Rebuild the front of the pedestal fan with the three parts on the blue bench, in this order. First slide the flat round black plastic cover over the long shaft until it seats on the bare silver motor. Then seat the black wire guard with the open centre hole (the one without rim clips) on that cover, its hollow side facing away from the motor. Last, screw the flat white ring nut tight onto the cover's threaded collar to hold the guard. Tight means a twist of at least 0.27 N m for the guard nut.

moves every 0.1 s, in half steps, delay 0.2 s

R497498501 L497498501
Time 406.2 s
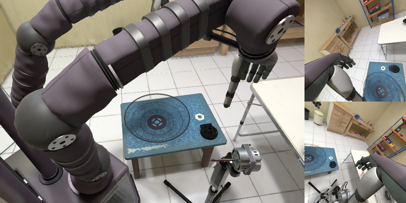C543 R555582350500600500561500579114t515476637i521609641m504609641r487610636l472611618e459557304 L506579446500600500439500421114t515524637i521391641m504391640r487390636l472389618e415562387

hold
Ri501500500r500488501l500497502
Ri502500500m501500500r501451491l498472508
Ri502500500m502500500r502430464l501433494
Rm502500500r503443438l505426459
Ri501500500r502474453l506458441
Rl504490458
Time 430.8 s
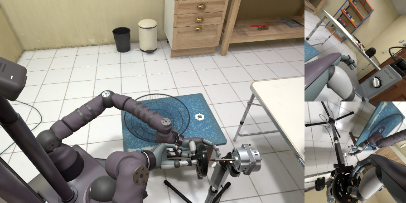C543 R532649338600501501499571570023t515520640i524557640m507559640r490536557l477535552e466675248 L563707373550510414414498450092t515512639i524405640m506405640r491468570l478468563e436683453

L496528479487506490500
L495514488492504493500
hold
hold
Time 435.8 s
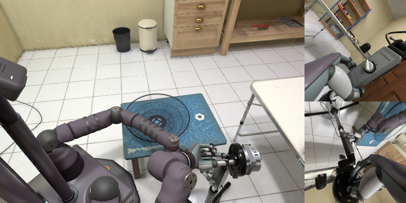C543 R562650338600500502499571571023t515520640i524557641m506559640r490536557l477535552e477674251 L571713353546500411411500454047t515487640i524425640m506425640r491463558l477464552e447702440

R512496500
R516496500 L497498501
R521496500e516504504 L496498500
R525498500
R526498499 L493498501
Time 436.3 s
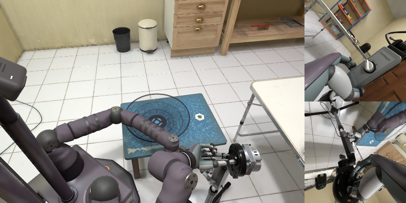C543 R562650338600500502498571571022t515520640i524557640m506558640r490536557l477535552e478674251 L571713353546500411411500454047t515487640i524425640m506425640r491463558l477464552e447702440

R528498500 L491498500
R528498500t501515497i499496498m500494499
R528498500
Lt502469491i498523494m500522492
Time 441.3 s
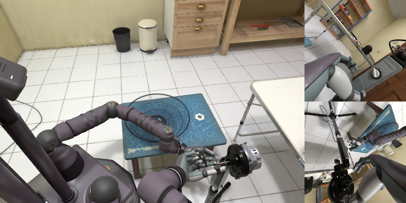C543 R548649334597500524483571568076t515496640i524588641m507588640r491532570l478532562e474690248 L563713367544500410410498456058t515495640i523421641m506422641r491468570l478468562e438699452

R378498496474514497500e434456495 L428482625496520544500
R389498497472512496500 L428484625499514547500
R400500499474512497500 L428482625500508548500
R423498498480510498500 L424480623500502548500
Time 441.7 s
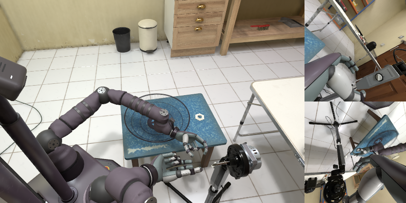C543 R529648332598500519488579561076t515496640i524588641m507588640r491532570l478532562e462686246 L551711387531504405407480469058t515495640i523421641m506422641r491468570l478468562e427679460

R444500498486508497500 L423478620500496548500
R466498499492504498500 L420478618500492548500
L416476616501488547500
L413472614502484545500
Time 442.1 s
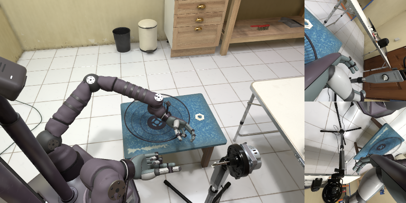C543 R515649331599500513493586551076t515496640i524588641m507588640r491532570l478532562e454680246 L539709407527511404415455471058t515495640i523421641m506422641r491468570l478468562e417657459

L410470610503478543500
L408468607504474541500
L403468604503472539500
L400470600502470538500
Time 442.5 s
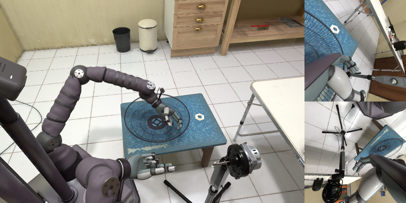C543 R513649331599500512494587550076t515496640i524588641m507588640r491532570l478532562e452679246 L526705425532519407432436464058t515495640i523421641m506422641r491468570l478468562e407642454

L398472596503466536500
L399476594504464534500
L399484594504464534500
L402494596502464533500
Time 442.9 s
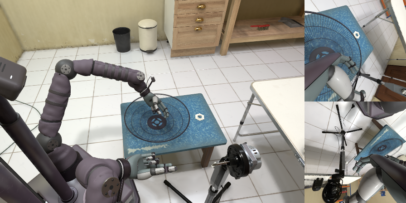C543 R513649331599500512494587550076t515496640i524588641m507588640r491532570l478532562e452679246 L510701442542528414455424453058t515495640i523421641m506422641r491468570l478468562e395629448

L406502598500464532500
L409510600498462531500
L410518603498462531500
L413528602497464533500
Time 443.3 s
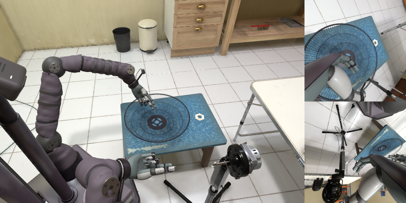C543 R513649331599500512494587550076t515496640i524588641m507588640r491532570l478532562e452679246 L495700459553538424480418446058t515495640i523421641m506422641r491468570l478468562e387622441

L414534603497466533500
L417542603497468533500e500512516
L417546603497468533500e506516522
L416550600499468534500e510518524
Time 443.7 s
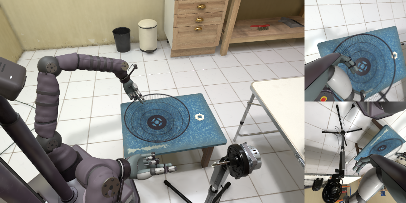C543 R513649331599500512494587550076t515496640i524588641m507588640r491532570l478532562e452679246 L481705476560547435507416446058t515495640i523421641m506422641r491468570l478468562e384621440

L416550597499468534500
L412554591498468536500
L413554586500468537500
L440558558499474530500
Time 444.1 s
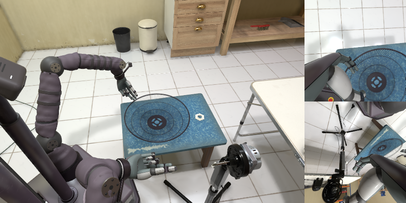C543 R513648331599500512494587550076t515496640i524588641m507588640r491532570l478532562e452679246 L467713493561558446532419450058t515495640i523421641m506422641r491468570l478468562e385624444

L478564522503482520500
L511560492501490510500
L524548481
L521530482
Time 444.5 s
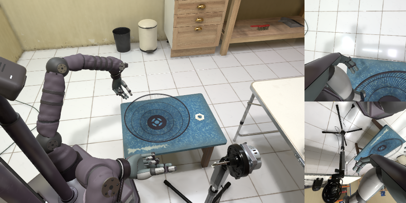C543 R513649331599500512494587550076t515496640i524588641m507588640r491532570l478532562e452679246 L456723504558568455552426457058t515495640i523421641m506422641r491468570l478468562e389627447

hold
hold
L501502498
hold
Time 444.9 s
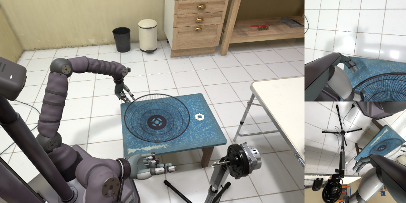C543 R513649331599500512494587550076t515496640i524588641m507588640r491532570l478532562e452679246 L460730502558569456555428458058t515495640i523421641m506422641r491468570l478468562e392629448

hold
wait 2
L507508492t500498500i500502500m500502500
L515518486499500502500t500495500i500505500m500505500
L524528477i500505500m500505500
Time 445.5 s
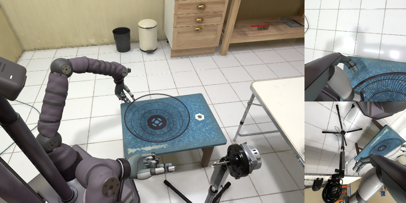C543 R513649331599500512494587550076t515496640i524588641m507588640r491532570l478532562e452679246 L460730502558569456555428458058t515495640i523421641m506422641r491468570l478468562e392629448

L528532475i500505500m500505500
L526528478t500498500i500505500m500505500
L520522481502500501500i500505500m500505500
L513514489t500503500i500505500m500505500
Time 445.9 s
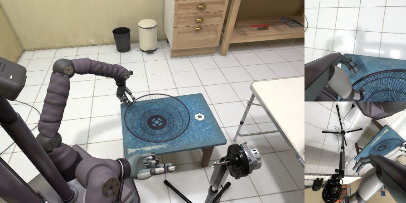C543 R513649331599500512494587550076t515496640i524588641m507588640r491532570l478532562e452679246 L463734499557569456555428458048t515490640i523427641m506427640r491468570l478468562e395630448

L506506494i500505500m500505500
Li500505500m500505500
Li500505500m500505500
Li500505500m500505500
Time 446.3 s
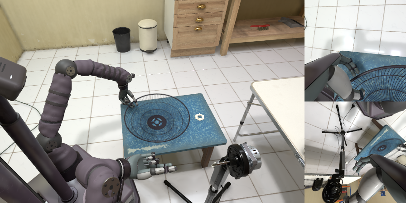C543 R513649331599500512494587550076t515496640i524588641m507588640r491532570l478532562e452679246 L466737496557570456556428458043t515492640i523433641m506434640r491468570l478468562e397630448

Li500505500m500505500
Li500505500m500505500
Li500505500m500505500
Li500505500m500505500
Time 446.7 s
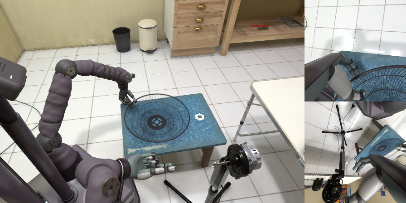C543 R513649331599500512494587550076t515496640i524588641m507588640r491532570l478532562e452679246 L466737496557570456556428458037t515492640i524440641m506440641r491468570l478468562e397630448

Li500505500m500505500
Li500505500m500505500
Li500505500m500505500
Li500505500m500505500
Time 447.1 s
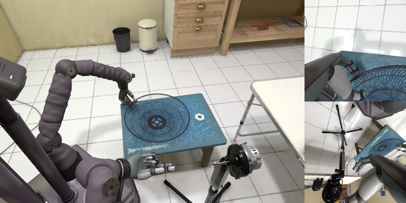C543 R513649331599500512494587550076t515496640i524588641m507588640r491532570l478532562e452679246 L466737496557570456556428458031t515492640i524447641m506447641r491468570l478468562e397630448

Lt500498500i500501500m500501500
Lt500489499i499504498m500504497r500500498l500500499
Lt501476497i497509495m499509494r500500496l500500497
Lt502466492i496515492m499515491
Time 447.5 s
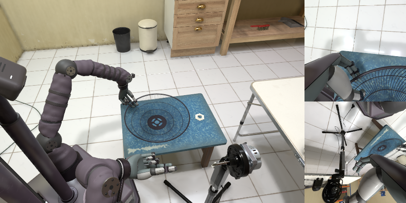C543 R513649331599500512494587550076t515496640i524588641m507588640r491532570l478532562e452679246 L466737496557570456556428458025t515492640i524452641m506452641r491468570l478468562e397630448

Lt502472492i497512493m499512492r500500496l500500497
Lt502475491i497514494m499516493r500499496l500499497
Li495516494l500499497
Lt503475491r500499497l500499497
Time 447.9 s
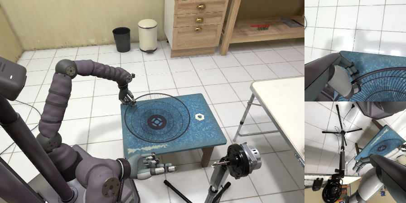C543 R513649331599500512494587550076t515496640i524588641m507588640r491532570l478532562e452679246 L466737496557570456556428458000t516470637i521459637m506459636r491468566l478468559e397630448

Lt503472490m499514492r500499497l499499497
Lt503471489i495513493r500499497l499499497
Lr500499497
Lr500499498l500499498
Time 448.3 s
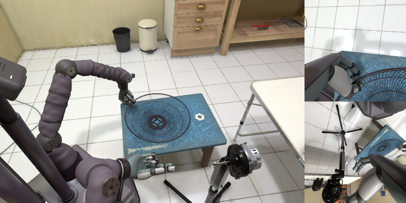C543 R513649331599500512494587550076t515496640i524588641m507588640r491532570l478532562e452679246 L466737496557570456556429458000t516472638i523462639m505462638r491466561l478467555e397630448

hold
Li496514491r500498499l500499499
L500488500
L499468502
L502440501501502498500
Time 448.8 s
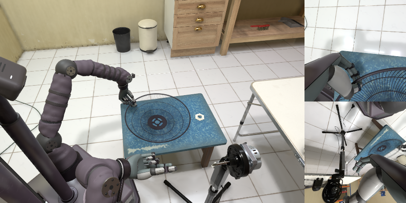C543 R513649331599500512494587550076t515496640i524588641m507588640r491532570l478532562e452679246 L466737496557570457556429457000t516472638i521462639m506462638r491464558l477465552e398630448

L506412501501506498500
L521392496504514497500
L541376489509526496500
L555372480515538494500
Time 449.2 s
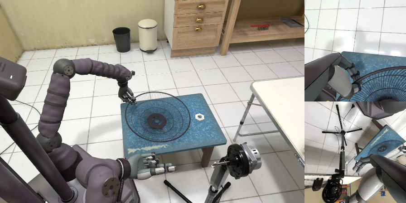C543 R513649331599500512494587550076t515496640i524588641m507588640r491532570l478532562e452679246 L466730497556571457556429456000t516472638i521461639m506461638r491463558l477465552e396628445

L562370475518544492500
L562370471518546492500
L560370467520544493500
L558370462520544493500
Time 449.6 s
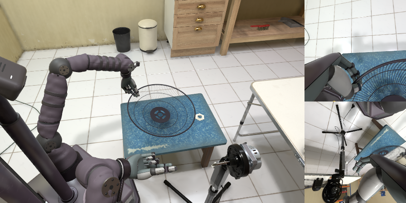C543 R513649331599500512494587550076t515496640i524588641m507588640r491532570l478532562e452679246 L473710494548574453546433442000t517472638i522460639m506462638r491463558l477465552e395624440

L555370455520544493500
L549370450519544495500t502472490i495515491m498515490
L546370443521544496500
L542374437523542497500e497484473
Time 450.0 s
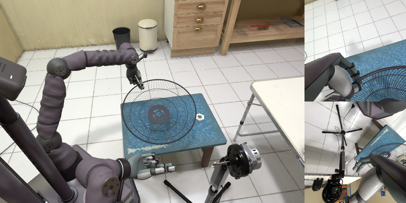C543 R513649331599500512494587550076t515496640i524588641m507588640r491532570l478532562e452679246 L483690488538580452528441424000t516472638i522461639m506461638r491463558l477465552e396621435

L540380429523542497500
L537386422524542498500
L536390415524540498500
L534398407527540497500
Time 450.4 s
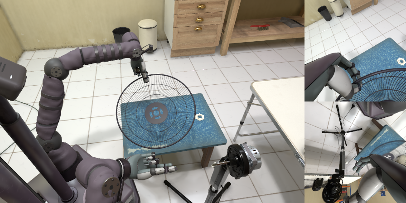C543 R513649331599500512494587550076t515496640i524588641m507588640r491532570l478532562e452679246 L490670479527586456507453412000t516472638i523462639m506461638r491463558l477465552e396618430

L534404400527538497500
L535412393530538496500
L533418388530536496500
L531424384532534495500
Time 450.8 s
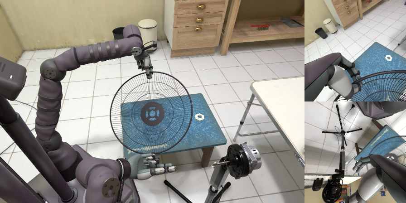C543 R513649331599500512494587550076t515496640i524588641m507588640r491532570l478532562e452679246 L495653464518592466486469406000t516472638i522462639m506461638r491463558l477465552e395615423

L529430379532534493500
L528436376532534493500
L526440372533534491500
L523446366531534490500
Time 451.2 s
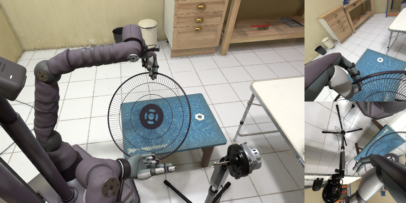C543 R513649331599500512494587550076t515496640i524588641m507588640r491532570l478532562e452679246 L501641447515597482466488407000t516472638i522462639m506461638r491463558l477465552e394612416

L519450364532534488500
L517454360531534485500
L515456359529532484500
L512456360529532482500
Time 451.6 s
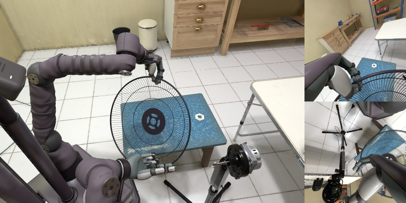C543 R513649331599500512494587550076t515496640i524588641m507588640r491532570l478532562e452679246 L505632426519598498449508414000t516472638i522462639m506461638r491463558l477465552e391609409

L512456360529534482500
L511456362527534481500
L511456362525534480500
L510456363523532479500
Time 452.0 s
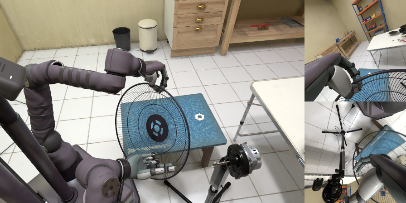C543 R513649331599500512494586550076t515496640i524588641m507588640r491532570l478532562e452679246 L509625404529595512436528429000t516472638i522462639m506462638r491463558l477465552e388608403

L511454362524532477500
L512456364523532476500
L514456365521532475500
L517454367518532476500
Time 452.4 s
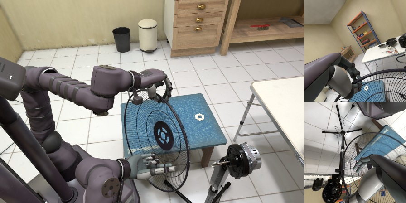C543 R513649331599500512494586550076t515496640i524588641m507588640r491532570l478532562e452679246 L512618382543588519429546447000t516472638i522462639m506462638r491463558l477465552e387607399

L519452368516532475500
L525452374515530474500
L530454377515528474500
L536458392512526475500
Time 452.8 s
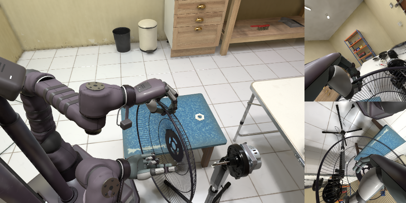C543 R513649331599500512494586550076t515496640i524588641m507588640r491532570l478532562e452679246 L515610359558579521428561466000t516472638i522462639m506462638r491463558l477465552e390608394

L539462407510522478500i494515491m498514490
L537470429506518481500
L535474446504512484500
L531480462502508488500
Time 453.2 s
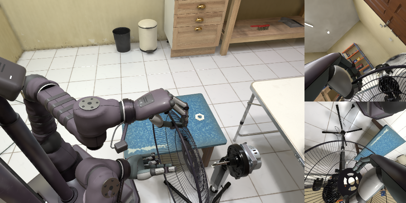C543 R513649331599500512494586550076t515496640i524588641m507588640r491532570l478532562e452679246 L522603340571569517434573482000t516473638i522462639m506463638r491463558l477465552e396609388

L524484474502506492500
L515490486501504494500
hold
hold
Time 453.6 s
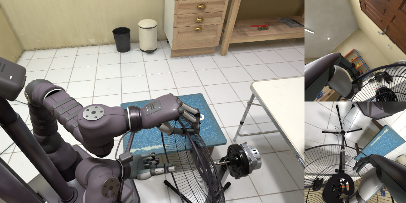C543 R513649331599500512494586550076t515496640i524588641m507588640r491532570l478532562e452679246 L528599332576563514438577488000t516473638i522462639m506463638r491463558l477465552e401611383

hold
Li494516489
hold
L499498502
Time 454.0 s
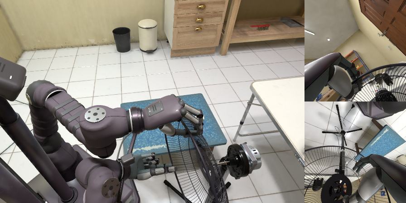C543 R513649331599500512494586550076t515496640i524588641m507588640r491532570l478532562e452679246 L529599331577562514439579488000t516473638i522462639m506463638r491463558l477465552e402611383

hold
hold
hold
hold
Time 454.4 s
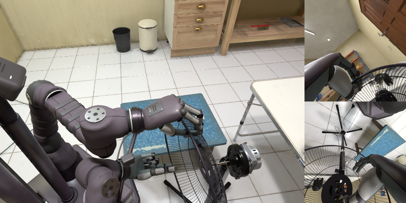C543 R513649331599500512494586550076t515496640i524588641m507588640r491532570l478532562e452679246 L529599331577562514439579488000t516473638i522462639m506463638r491463558l477465552e402611383

L500498504
hold
hold
R516498504503498502500 L506498510499506502500
